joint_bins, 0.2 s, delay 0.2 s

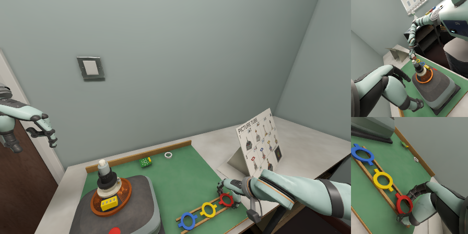R joints 85 85 -80 125 -134 50 -146, 519 -214 798, -1 1 -100, 88 47 0, 41, tips 13 13 104, 20 67 105, 6 66 106. L joints 131 95 -93 87 -69 109 99, 480 312 1086, -17 -5 -98, -26 97 0, 33, tips 13 -8 104, 12 -71 105, 5 -37 62. Torso joints 126. Base. Head -2 7. Camera 249 -3 1263, 91 -4 -41, -4 -100 1

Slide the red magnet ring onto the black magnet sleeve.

156 130 127 132 146 146 121 82 128 128 128 128 128 128 128 128 128 128 128 128 128 128 129 128 107 128 128 128 128 128 128 128 128 128 127 128 128 128 128 128
